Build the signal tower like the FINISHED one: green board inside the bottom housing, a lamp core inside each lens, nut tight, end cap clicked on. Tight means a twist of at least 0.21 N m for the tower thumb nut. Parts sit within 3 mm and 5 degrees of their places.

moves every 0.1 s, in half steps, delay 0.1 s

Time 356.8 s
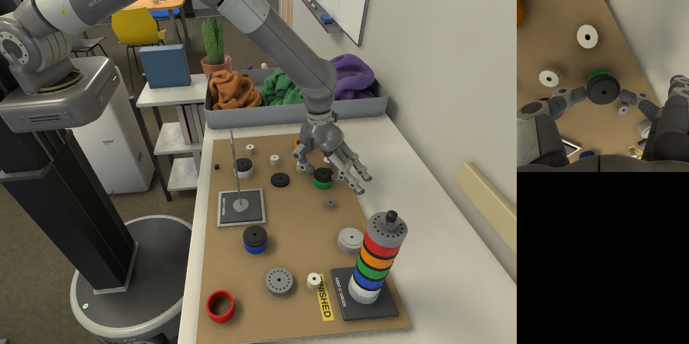C541 R535642407512599491579485440053t500461662i530619662m500538665r470622660e452509416

R500492500r500503497
R500488500r500503497
R500480500r500503497
R500476500i500501499r500503497
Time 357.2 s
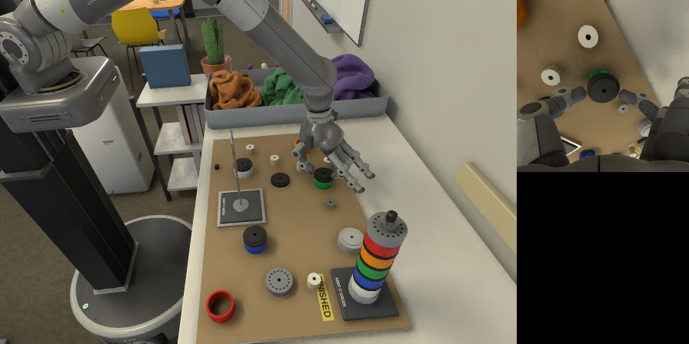C541 R535640407512599491579485440054t500460663i530624658m500538665r470619662e451507416

R500484500r500503497
Rr500503497
Rr500503497
hold
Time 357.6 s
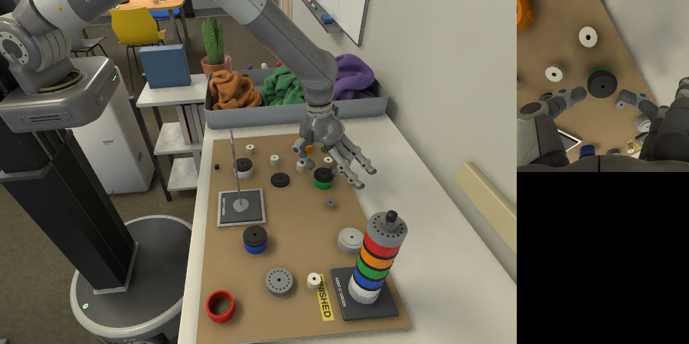C541 R535637407512599491579485440054t500461663i530625657m500538665r470617664e450506416

R496500501m500499500r500509493
R480500503501504502500t500500499m500499499r500506495
R460500505503510503500r500505496
R436500511506516504500m500500499r500505496
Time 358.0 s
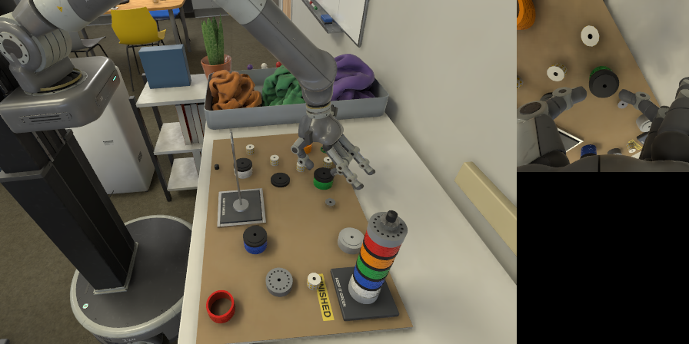C541 R532637407511599491578486439053t500461663i530625657m500537664r470619662e449504416

R416502513506522506500
R410502515507524508500r500505496
R412502514509522508500e475462489
R430500511506516506500e479470486
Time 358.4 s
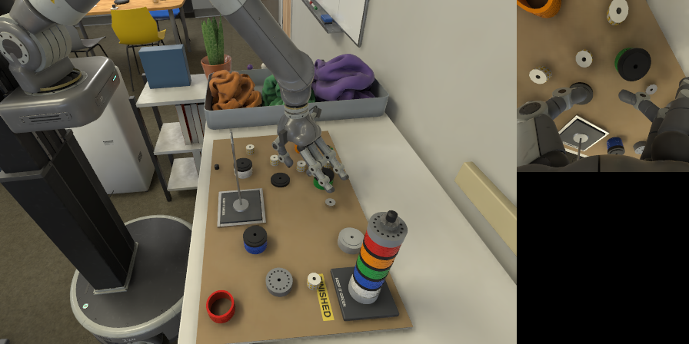C541 R514638410506600495567492426053t500461662i530625657m500537664r470623659e443494416

R454500507504512505500e487482494
R478502503e495494497
Re499500498
R500500500501500502500
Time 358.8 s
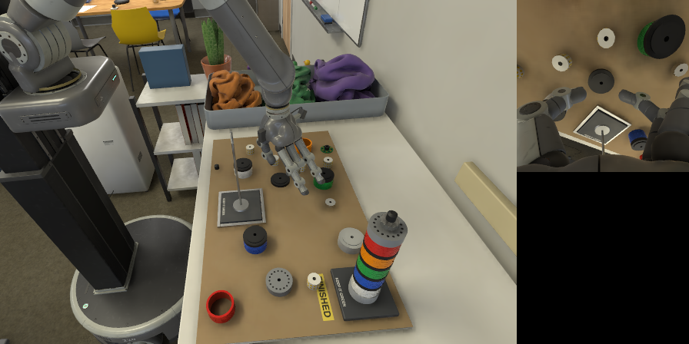C541 R505638412503600497561495421053t500461662i530625657m500537664r470625657e442491415

R500500500
hold
hold
hold
R500518500
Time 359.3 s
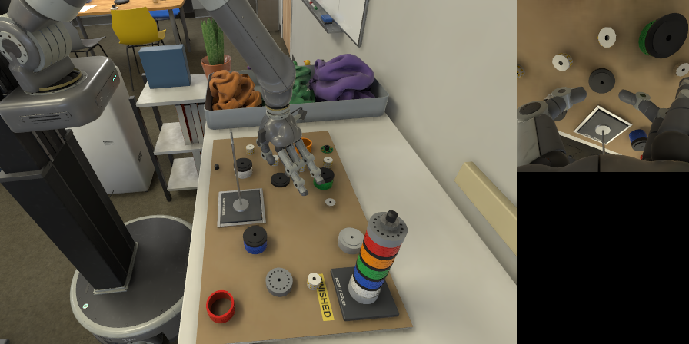C541 R505638411503600497561496421053t500461662i530625657m500537664r470625657e442492415

R500536500
R500544500
R498540501
R499532503
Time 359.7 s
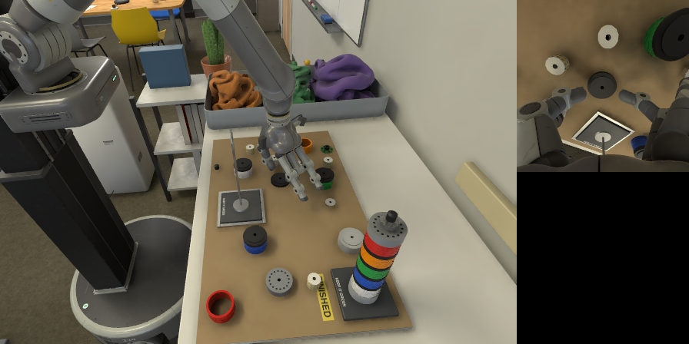C541 R505645411502600497561496421053t500461662i530625657m500537664r470625657e445496415

R501524502t500503497m500496497
R502518499t500505496m500495496
R502516499t500505497m500501500
Rt500501501m500500501
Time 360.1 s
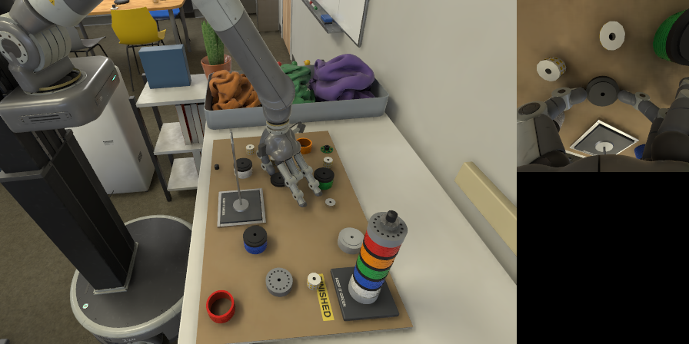C541 R505650412502600498561497421050t500462658i530625657m500535661r470625657e447500414

Rt500502502i500497503m500495499r500497502
R501504497t500502503i500494505r500495505
R501500497t500504502i500493506m500494498r500493506
R501500497t500504501i500495504m500495498r500493506
